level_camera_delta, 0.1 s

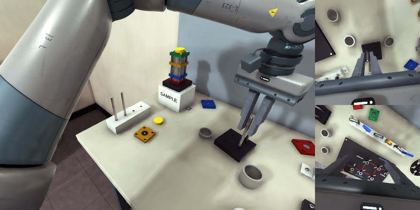R 464 157 52, 0 100 0, 92 0 -39, 128. L 244 288 305, 0 100 0, -55 0 84, 17. Base. Head 23 35. Camera 396, 0 57 82, 100 0 0

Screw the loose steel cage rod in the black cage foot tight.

R500500500 L500500500500427500500 B500500500
